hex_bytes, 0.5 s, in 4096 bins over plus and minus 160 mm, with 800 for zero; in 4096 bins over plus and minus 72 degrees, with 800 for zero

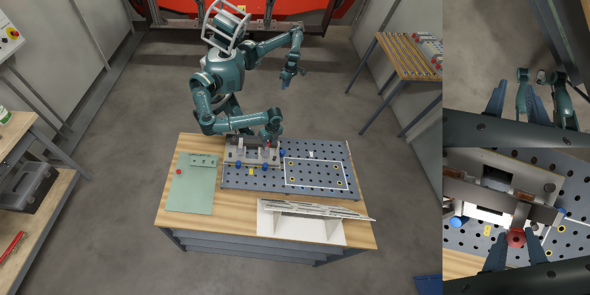R 220 904 654, 0 100 0, 91 0 40, 29. L 383 887 1087, 0 100 0, -76 0 -64, 30. Base. Camera 1915, -2 82 57, 100 3 0

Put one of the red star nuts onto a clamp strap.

80D80C801800800800FFF800800800800800800BAE800800800
